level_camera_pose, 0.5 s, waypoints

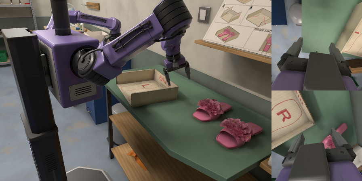R 226 381 922, 31 94 16, 94 -32 8, 94. L -104 369 1304, 16 98 8, 44 0 -90, 94. Base. Camera 1335, 1 44 90, 100 -2 0
R556595481531594516594468508094 L474592576516598508544500410094 B500500500

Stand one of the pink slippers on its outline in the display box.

R580597475538591519537466587094
